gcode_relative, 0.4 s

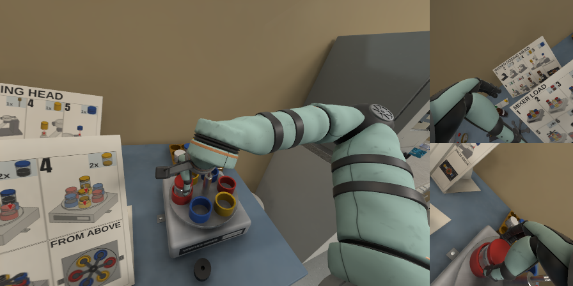R 474 -197 131, -1 4 -100, 96 -26 -2, 39, tips 13 10 105, 18 62 105, 4 62 105. L 457 266 455, 0 0 -100, -100 0 0, 81, tips 13 10 103, 18 -89 104, 3 -90 105. Base. Head -38 15. Camera 238 -57 417, 64 -59 -48, -58 -79 19

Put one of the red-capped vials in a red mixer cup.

T1 G91 G1 X1.4 Y-0.5 Z24.5 A0.0 B0.0 C0.0 S45.1
T1 M100 (thumb) -0.2 -8.1 0.1
T1 M100 (index) 0.1 6.0 0.2
T1 M100 (middle) -0.2 4.0 0.3
